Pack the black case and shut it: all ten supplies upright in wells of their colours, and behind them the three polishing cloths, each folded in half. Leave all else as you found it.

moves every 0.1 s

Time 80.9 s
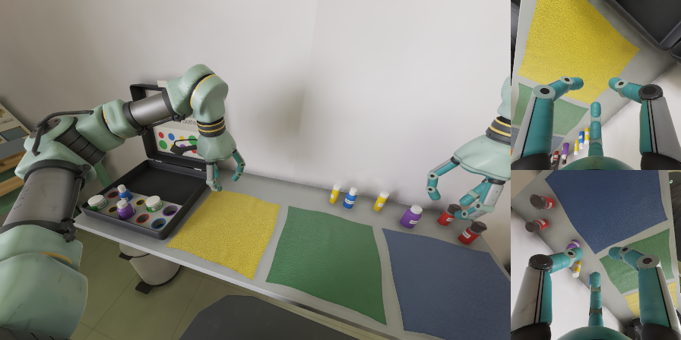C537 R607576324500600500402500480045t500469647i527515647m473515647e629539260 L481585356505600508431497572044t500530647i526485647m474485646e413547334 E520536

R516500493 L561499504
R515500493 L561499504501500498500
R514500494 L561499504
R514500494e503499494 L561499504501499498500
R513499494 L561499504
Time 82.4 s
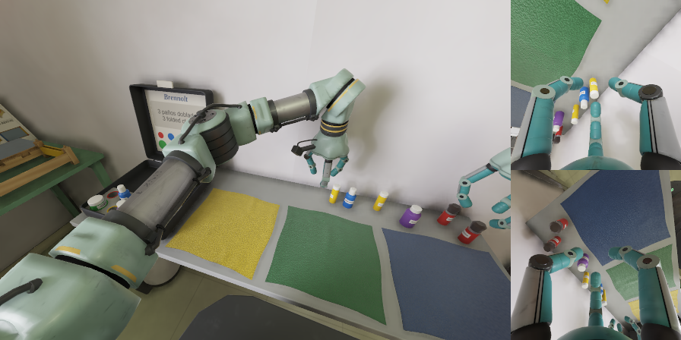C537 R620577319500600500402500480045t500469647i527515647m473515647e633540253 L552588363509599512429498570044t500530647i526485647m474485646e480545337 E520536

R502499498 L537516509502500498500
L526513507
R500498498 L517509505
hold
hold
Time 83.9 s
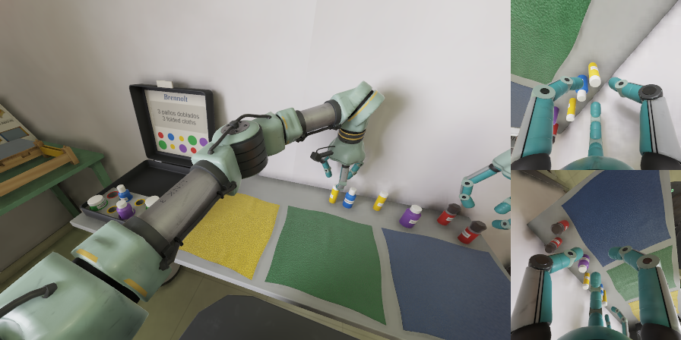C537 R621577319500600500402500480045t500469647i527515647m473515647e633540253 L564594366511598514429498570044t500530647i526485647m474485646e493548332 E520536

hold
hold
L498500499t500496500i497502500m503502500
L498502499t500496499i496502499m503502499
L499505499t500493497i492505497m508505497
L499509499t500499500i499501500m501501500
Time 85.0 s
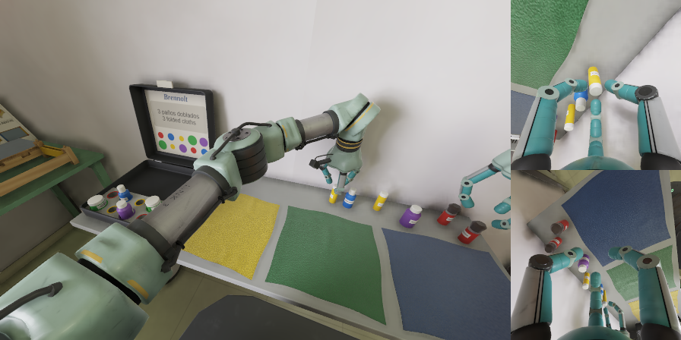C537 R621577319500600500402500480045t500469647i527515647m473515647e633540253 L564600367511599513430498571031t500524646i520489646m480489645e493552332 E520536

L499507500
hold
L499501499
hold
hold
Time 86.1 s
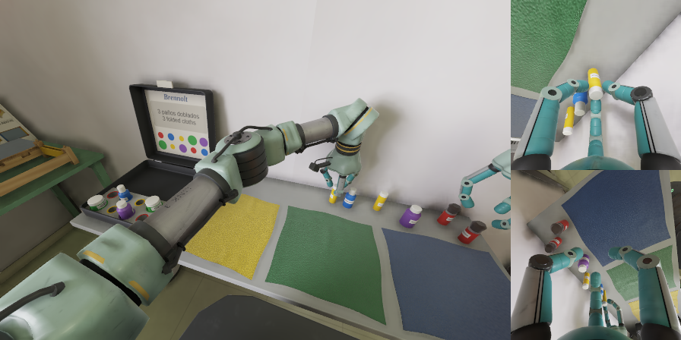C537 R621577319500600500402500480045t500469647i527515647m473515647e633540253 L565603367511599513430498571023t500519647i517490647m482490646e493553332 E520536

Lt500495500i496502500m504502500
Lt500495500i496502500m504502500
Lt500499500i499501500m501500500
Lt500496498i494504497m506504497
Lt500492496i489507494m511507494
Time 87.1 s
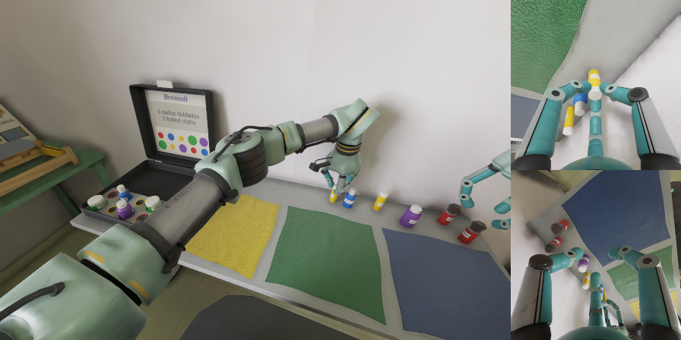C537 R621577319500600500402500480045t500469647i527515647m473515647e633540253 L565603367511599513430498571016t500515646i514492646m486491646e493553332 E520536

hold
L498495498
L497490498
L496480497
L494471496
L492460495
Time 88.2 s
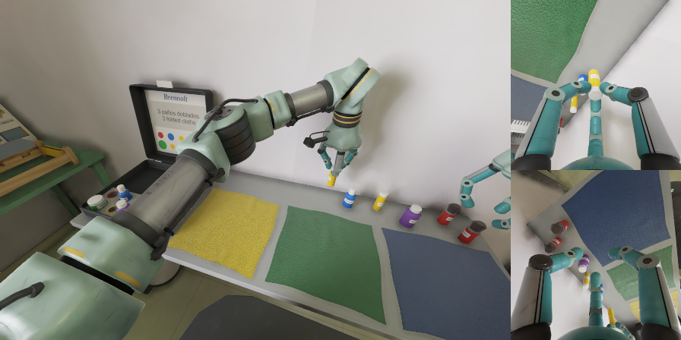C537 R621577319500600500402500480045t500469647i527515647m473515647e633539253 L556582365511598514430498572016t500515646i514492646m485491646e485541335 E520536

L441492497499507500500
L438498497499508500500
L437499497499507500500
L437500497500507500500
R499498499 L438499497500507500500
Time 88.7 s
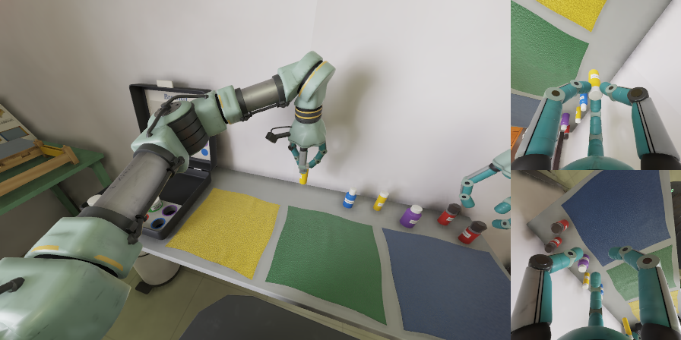C537 R621577319500600500402500480045t500469647i527515647m473515647e633539253 L533580364513598512437498578016t500515646i514492646m485491646e460542341 E520536

L438499497500507500500
L438499497499507500500
L437499497499506500500i486506493
L437499497499506500500
L437499497500506500500
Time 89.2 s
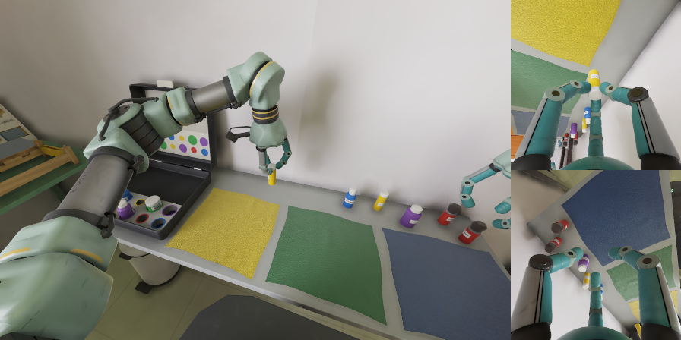C537 R621577319500600500402500480045t500469647i527515647m473515647e633540253 L510580364514598511445499583016t500515646i514492646m485491646e436544340 E520536

L438499497500507500500
L438499497500507500500
L438499497500507501500
L438500498500506501500
L438500497500506501500
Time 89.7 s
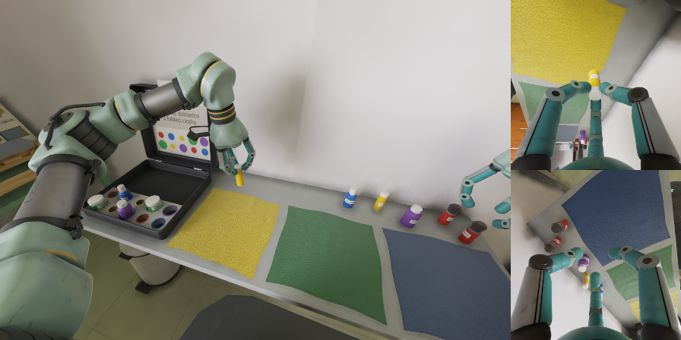C537 R621577319500600500402500480045t500469647i527515647m473515647e633540253 L486580363515598510453498588016t500515646i514491646m485491646e414545334 E520536

L438500497500506500500
L438499497499507500500
L439499497499507500500
L439499497500507500500
L439499497500507500500
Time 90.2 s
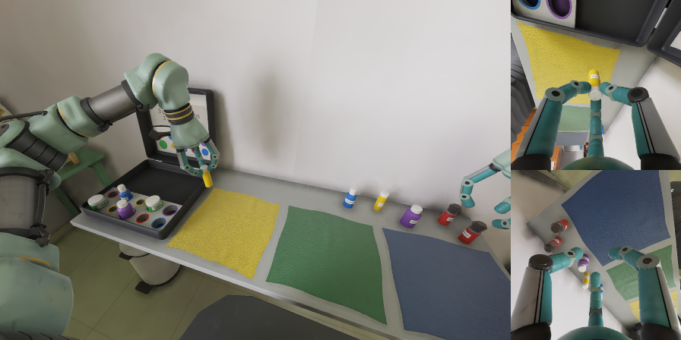C537 R621577319500600500402500480045t500469647i527515647m473515647e633540253 L462581363516598508460499592016t500515646i514491646m485491646e396546323 E520536

L439499497500506500500
L439499497500506501500
L439499497500506501500
L439499497500507500500
L439499497500507500500
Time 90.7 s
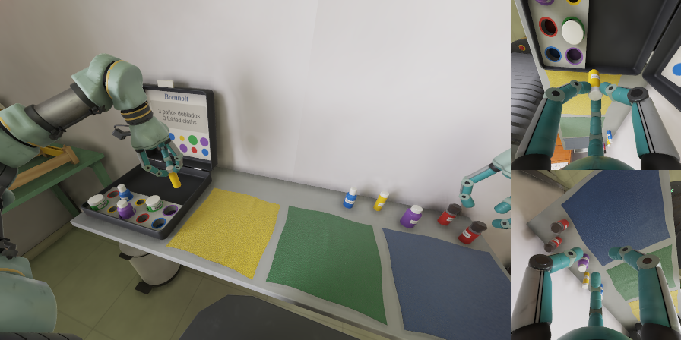C537 R621577319500600500402500480045t500469647i527515647m473515647e633540253 L438581362516598507469499595016t500515646i514491646m485491646e382548311 E520536

L439499497500507500500
L440499497500507500500
L442501497500507501500
L449510497500506501500
L459521497
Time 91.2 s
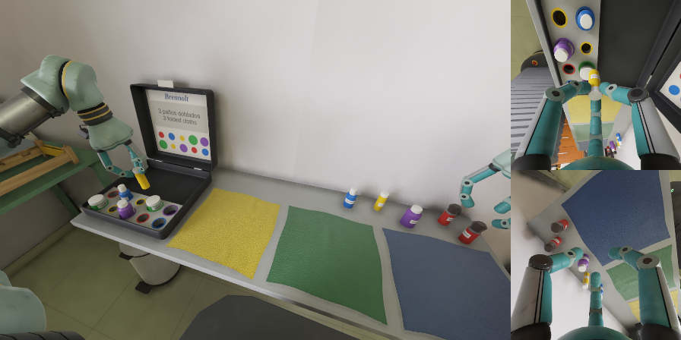C537 R621577319500600500402500480045t500469647i527515647m473515647e634540253 L416581362517598505478499597016t500515646i514491646m485491646e374550301 E520536

L473530498500502500500
L486533498
L495528499
L499520499
hold
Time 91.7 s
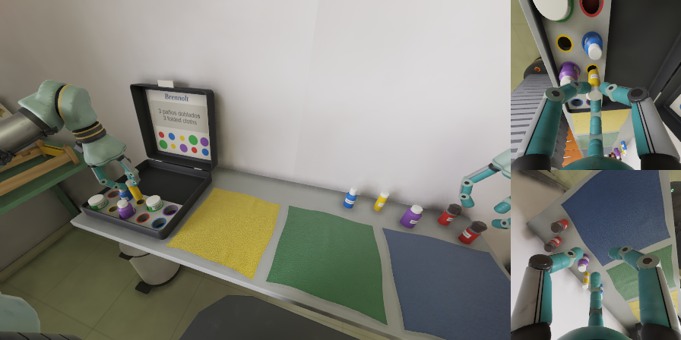C537 R621577319500600500402500480045t500469647i527515647m473515647e634540253 L409593361517598505480499598016t500515646i514491646m485492646e371554296 E520536

L501504498t500491496i487508493
hold
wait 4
L501498499
L502498499
hold
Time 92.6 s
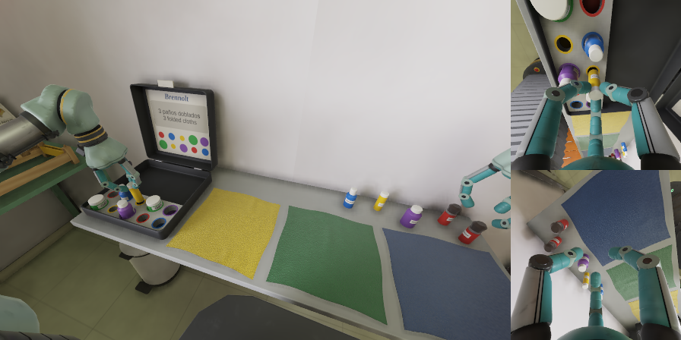C537 R621577319500600500402500480045t500469647i527515647m473515647e634540253 L409594361517598505479499598016t500515646i514492646m485492646e371554296 E520536

hold
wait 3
L501499499
L501501498501500501500
L501503498
L500505498
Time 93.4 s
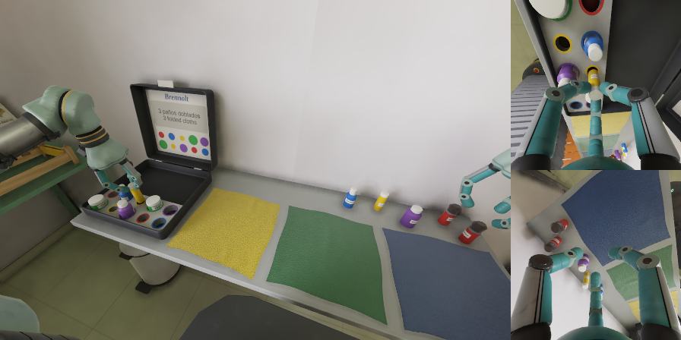C537 R621577319500600500402500480045t500469647i527515647m473515647e634540253 L409595361517598505479498598016t500515646i514492646m485492646e371554296 E520536

L500507498
L500508498
L500508499
L501508499
L501508499
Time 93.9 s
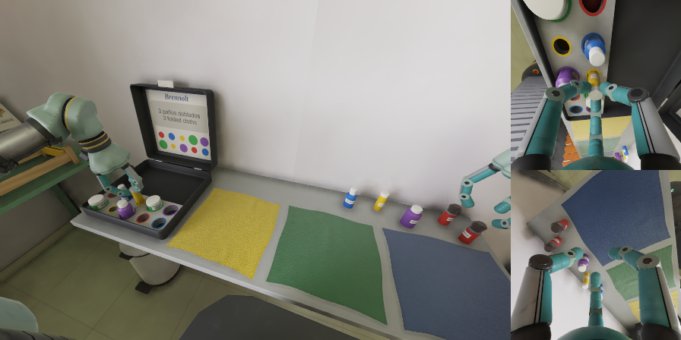C537 R621577319500600500402500480045t500469647i527515647m473515647e634540253 L409599361517598506479498598016t500515646i514492646m485492646e371555295 E520536

L501507499i486506492m512507494
L500506499
L500504499
hold
hold
hold
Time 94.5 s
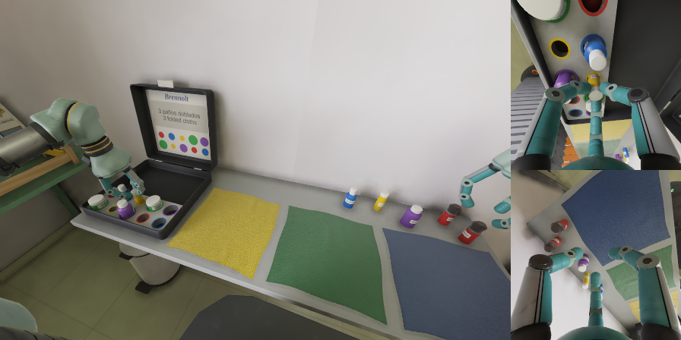C537 R621577319500600500402500480045t500469647i527515647m473515647e634540253 L409601361517598506479498598016t500515646i513492646m485492646e370555295 E520536

Lt500493497i491505495m510505495
Lt500498499i497502499m503502499
Lt500501500i501500500m499500500
Lt500502500i502499500m498499500
Lt500503500i503498500m498498500
Lt500504500i503498500m497498500
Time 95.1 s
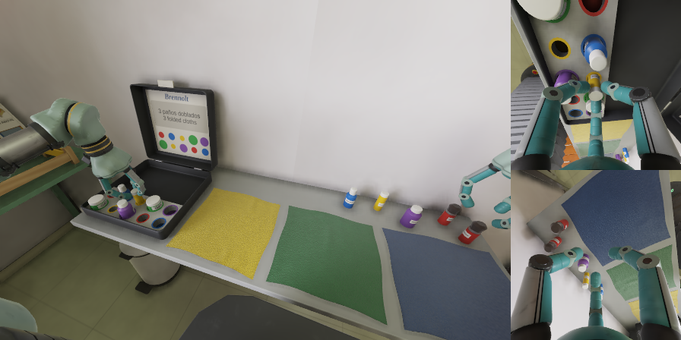C537 R621577319500600500402500480045t500469647i527515647m473515647e633540253 L409601361517598506479498598022t500518646i516490646m482490646e370555295 E520536

Lt500506500i505497500m495497500
Lt500505500m497498500
hold
hold
Lt500501500
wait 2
L501495499t500502500i502499500m499499500
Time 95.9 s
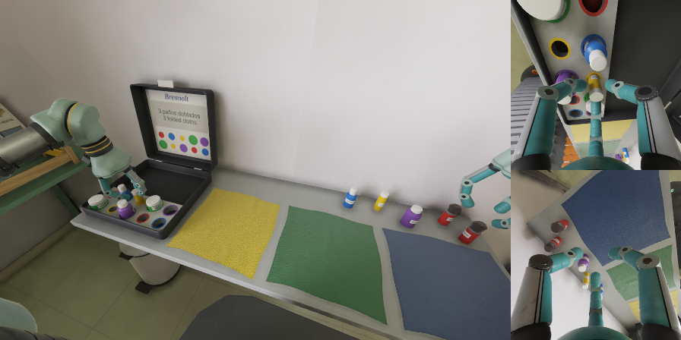C537 R621577319500600500402500480045t500469647i527515647m473515647e634540253 L409601361517598506479498598033t500525646i521488646m479488646e370555294 E520536

L501490499
L501480499t500501500m499499500
L502470499
L508461499
L517457498
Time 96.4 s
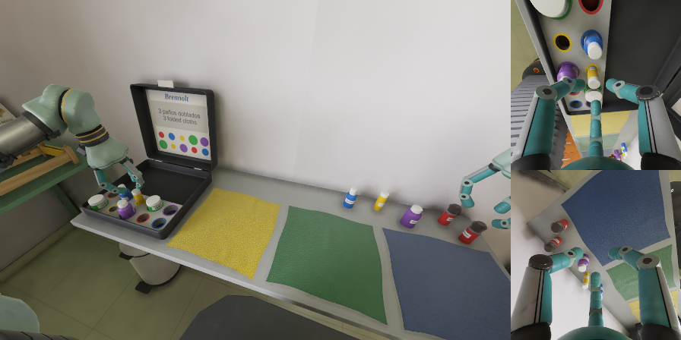C537 R621577319501600500402500480045t500469647i527515647m473515647e634540253 L410592361517598506479498598036t500526646i522487646m478487646e371554296 E520536

L532464498500498500500
L545476498500496500500
L555488498500494500500
L561495497500494500500
L563498497500494500500e523492530
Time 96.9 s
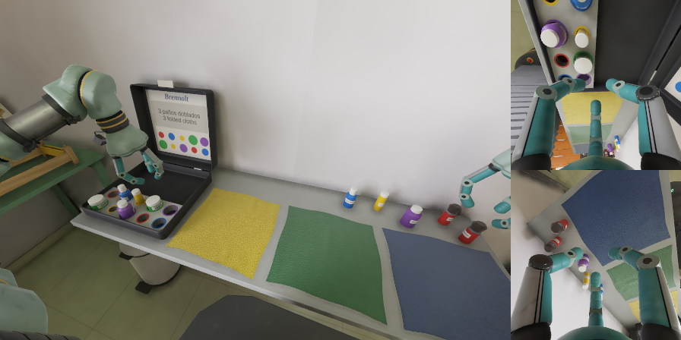C537 R621577319500600500402500480045t500469647i527515647m473515647e633540253 L428585361516598507474498596036t500526646i523487646m478487646e376551304 E520536

L563499497500494500500
L563499497500494499500
L563499497500495499500
L563500497500495499500
L563500497500495499500
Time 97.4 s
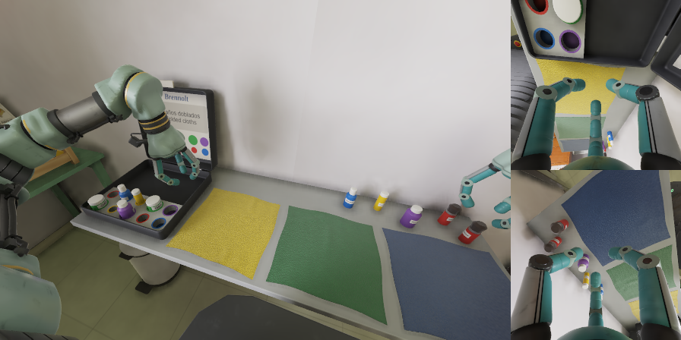C537 R621577319500600500402500480045t500469647i527515647m473515647e633540253 L453585360516598508467498594036t500526646i523487646m478487646e387549316 E520536

L563500498500494499500
L563500498500494499500
L563500497500494500500
L563500497500494500500
L563499497500495500500
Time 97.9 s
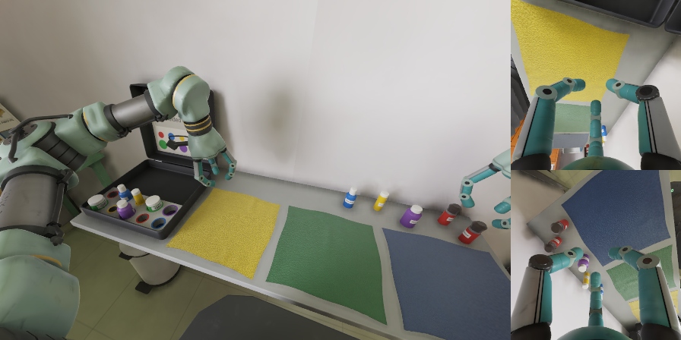C537 R621577319500600500402500480045t500469647i527515647m473515647e633540253 L477586360515598509459498591036t500526646i523487646m478487646e403548329 E520536

L563500498500495499500
L563500498500495499500
L562500498500494499500
L562500497501494499500
L562500497501494499500
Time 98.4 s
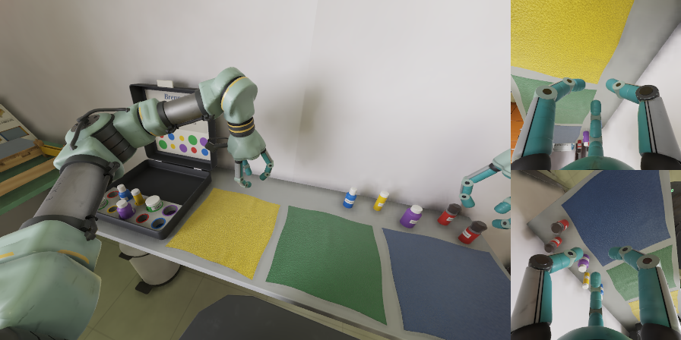C537 R621577319500600500402500480045t500469647i527515647m473515647e633539253 L501586359515598510452498588036t500526646i523487646m478487646e424547338 E520536

L562500497501494499500
L562499498500494500500
L562499498500494500500
L562499498500495500500
L562500498501495499500
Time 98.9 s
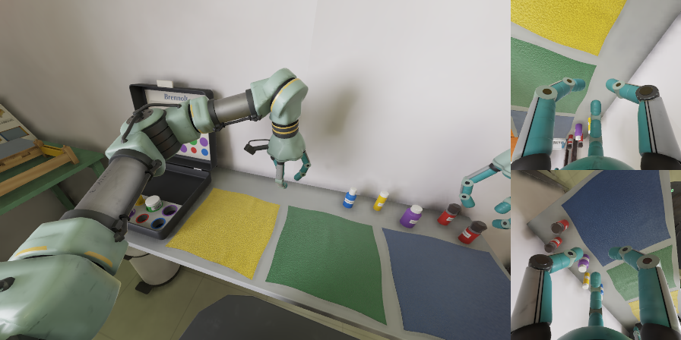C537 R621577319500600500402500480045t500469647i527515647m473515647e633539253 L526587359514598511446499584036t500526646i523487646m478487646e448546342 E520536

L562500498501495499500
L562500497501494499500
L562500498501494499500
L561500498501493499500
L561502499500493499500
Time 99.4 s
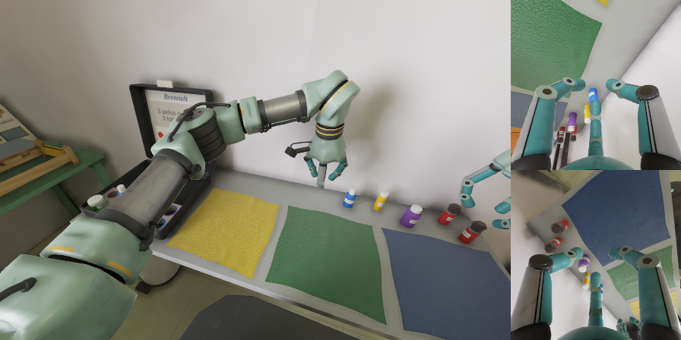C537 R621577319500600500402500480045t500469647i527515647m473515647e633539253 L550587358513598512439498579036t500526646i523487646m478487646e472544339 E520536

L559504500
L557507502
L550510504
L541511505
L529510504
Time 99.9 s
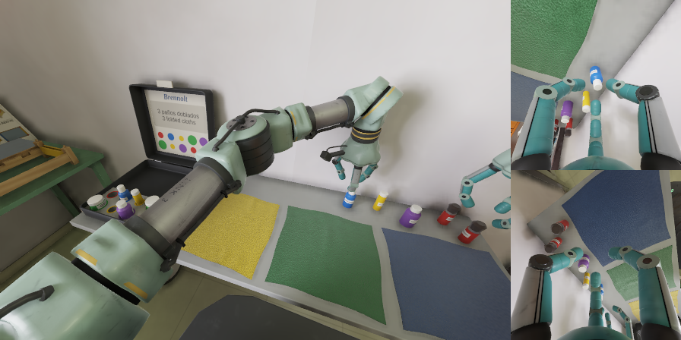C537 R621577319500600500402500480045t500469647i527515647m473515647e633539253 L571591360513598512436499577036t500526646i523487646m478487646e496545330 E520536

L518507503
L509504502
hold
L500500499501499500500
hold
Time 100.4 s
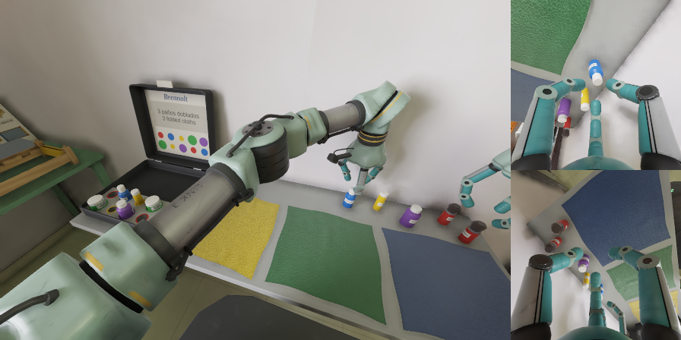C537 R621577319500600500402500480045t500469647i527515647m473515647e633539253 L575593361513598513436499577036t500526646i523487646m478487646e502546325 E520536

hold
L498498499
L498498499
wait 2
L498499499
L498501499
L499504500
L499507500
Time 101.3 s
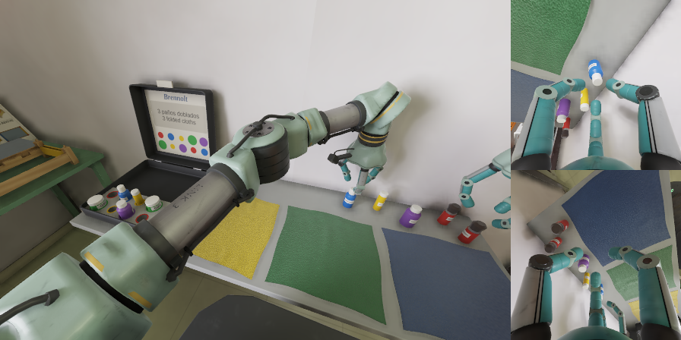C537 R621577319500600500402500480045t500469647i527515647m473515647e633539253 L575593361513598513436498577036t500526646i523487646m478487646e503546325 E520536

L499510501
L499513501
L499514502500501499500
L499515502
L499513502
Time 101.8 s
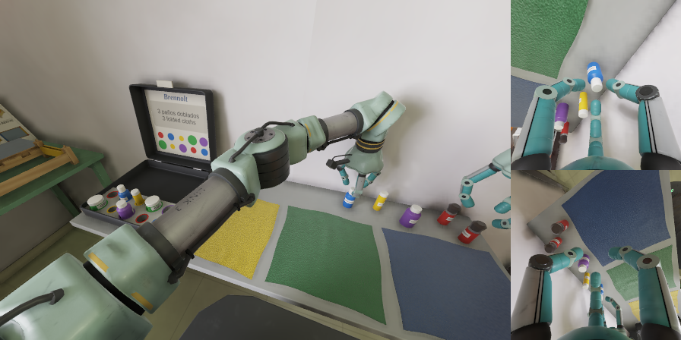C537 R621577319500600500402500480045t500469647i527515647m473515647e633539253 L575598362514598513436499577036t500526646i523487646m478487646e503549325 E520536

L499511501501500499500
L499508500
L499505499
L498502500
hold
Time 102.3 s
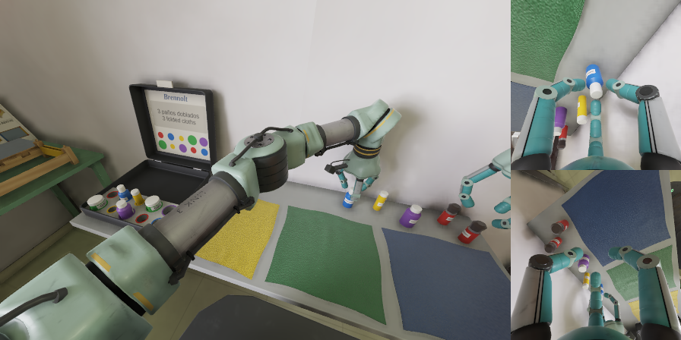C537 R621577319500600500402500480045t500469647i527515647m473515647e633539253 L576602363514598514436499577036t500526646i523487646m478487646e503551326 E520536

L498499499
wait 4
L496499498
hold
hold
hold
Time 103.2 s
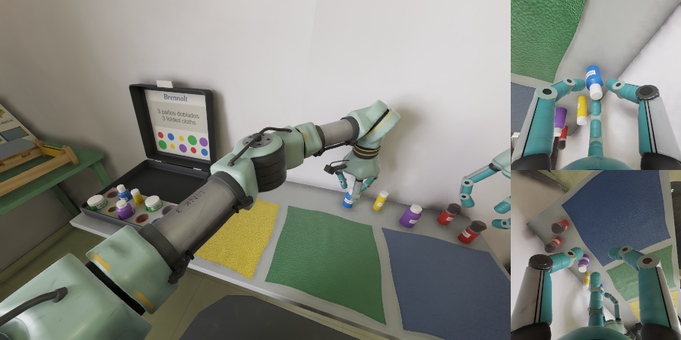C537 R621577319500600500402500480045t500469647i527515647m473515647e633539253 L575602363514598514436499577036t500526646i523487646m478487646e502552326 E520536

hold
Lt500498500i499501500m502501500
Lt500495500i497502500m504502500
hold
Lt500495500i497502500m504502500
Lt500495500i497502500m504503500
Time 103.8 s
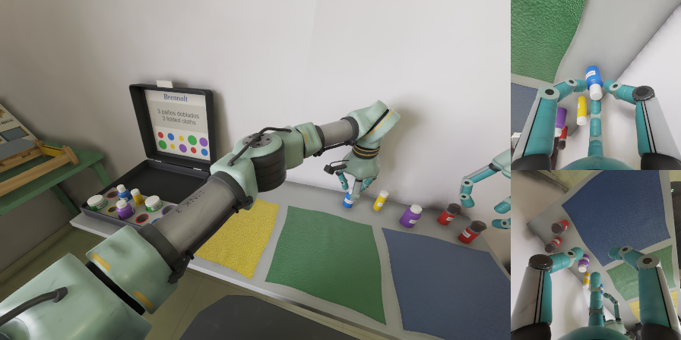C537 R621577319500600500402500480045t500469647i527515647m473515647e633539253 L575602363514598514436499577028t500521646i520488646m481489646e502552326 E520536

Lt500495500i497502500m504503500
Lt500495500i497502500m504503500
Lt500495500i497502500m504502500
Lt500495500i497502500m505502500
Lt500497500i497502500m502501500
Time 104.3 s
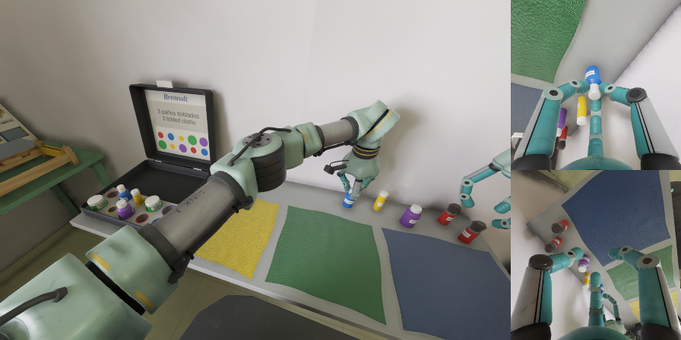C537 R621577319500600500402500480045t500469647i527515647m473515647e633539253 L575602363514598514436499577016t500514647i516491646m486492647e502552326 E520536

Lt500498499i498501499m503502498
Lt500495497i494504497m507505496
Lt500492495i490506494m511507493
Lt500492496m511507494
Li490506495
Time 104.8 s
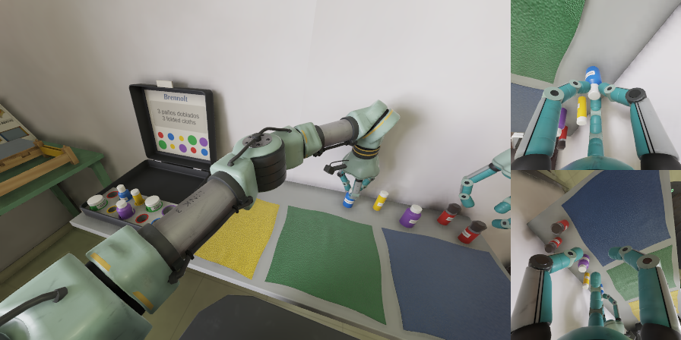C537 R621577319500600500402500480045t500469647i527515647m473515647e633539253 L575602363514598514436499577014t500513646i515491646m488493646e502552326 E520536

hold
Li490505495
Lm510506495
hold
hold
L497495498
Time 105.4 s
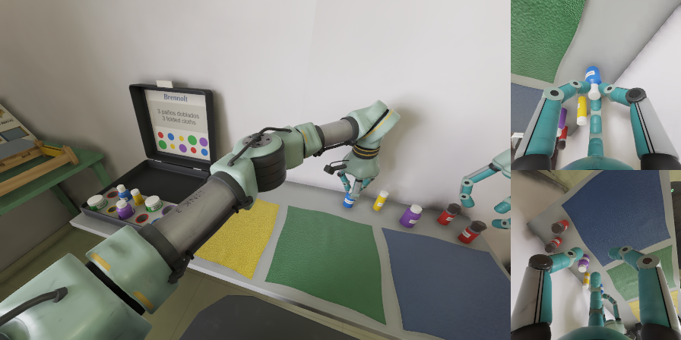C537 R621577319500600500402500480045t500469647i527515647m473515647e633539253 L575602363514598514436499577014t500513646i515491646m488493646e502552326 E520536

L496490498
L494480497
L493471496
L488461494
L482456493
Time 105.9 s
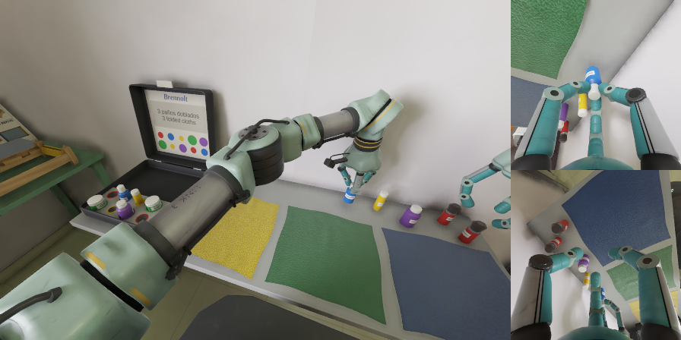C537 R621577319500600500402500480045t500469647i527515647m473515647e633539253 L574595362514598514436498577014t500513646i515491646m488493646e500547327 E520536

L469460491499500500500e473482515
L456471491e456490522
L446483490499500501500e446497525
L441492491e441500524
L439496490499500501500e441502521
